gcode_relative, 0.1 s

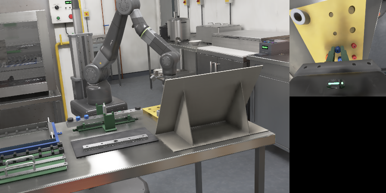R 492 219 38, 0 0 -100, -98 19 0, 18. Base. Camera 1858 -686 524, -85 47 -26, 50 86 -8

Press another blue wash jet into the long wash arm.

G91 G1 X-0.7 Y-6.8 Z8.2 A0.0 B0.0 C0.0 S0.4
